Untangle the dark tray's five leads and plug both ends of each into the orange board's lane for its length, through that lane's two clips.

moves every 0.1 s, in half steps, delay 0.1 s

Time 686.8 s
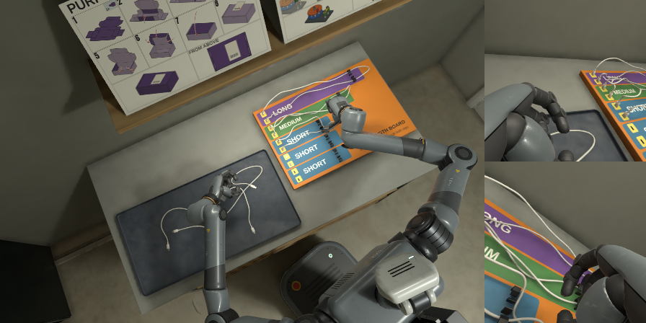C572 R572843412506600501476501597005t518530607i525561608m506544574r487540566e657800350 L478844343575564517536482408009t517472607i526435609m506456575r487460567e470815224

R501474504498496510500t500499501i500502501m500500501r500500501
R500492502
hold
hold
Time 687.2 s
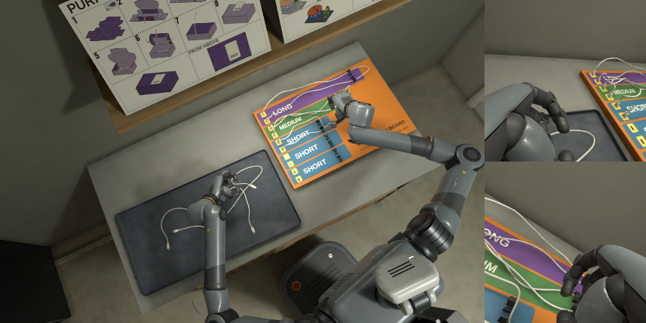C572 R572838412500600499474501597007t518530608i525562609m506544575r487540566e661796349 L478845343575564517536482408009t517472607i526435609m506456575r487460567e470815224

R498506501499512504500
R495512503500526510500
R491518504502536517500
R489522504503542521500
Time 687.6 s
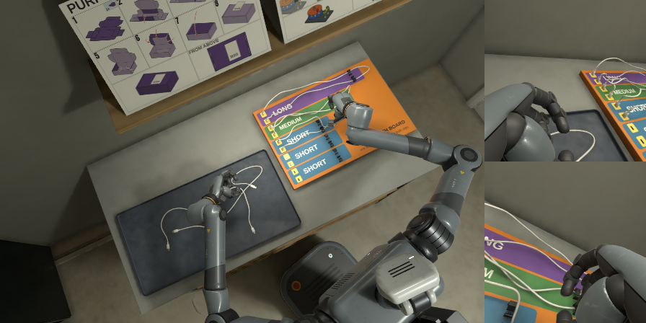C572 R571839413496600499483500599007t518530608i525563609m506544575r487540567e660798349 L478845342575564517536482408009t517472607i526435609m506456575r487460567e470815224

R487522503503544521500
R487522503503546521500
R487522503503546521500
R487522503501546521500t500501500i500499500e472536497
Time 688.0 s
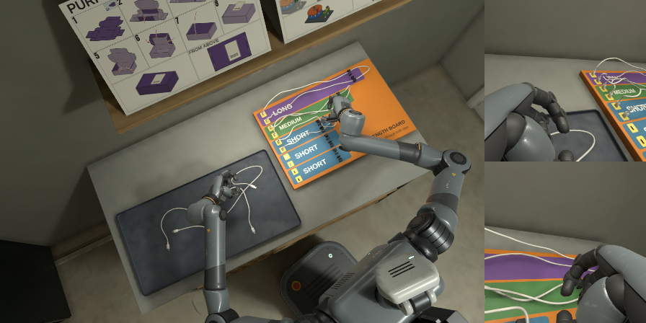C572 R568845414479598506521498598007t518530608i525563609m506544575r487540567e656807348 L478845343575564517536482408009t517472607i526435609m506456575r487460567e470815224

R487522503502540517500
R485524503503530513500
R483532504500516508500
R481532504
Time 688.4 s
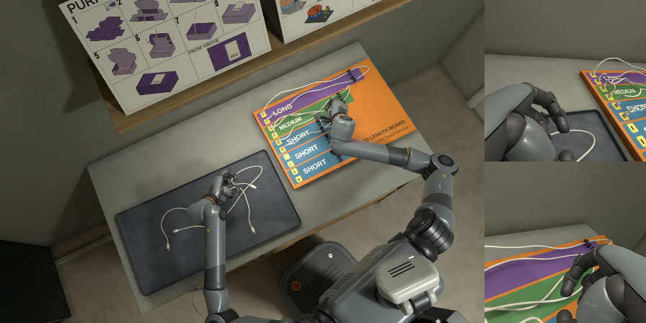C572 R564850415470594515546501589006t518530608i525562609m506544575r487540567e649815347 L478845343575564517536482408009t517472607i526435609m506456575r487460567e470814223

R487522501
hold
hold
hold
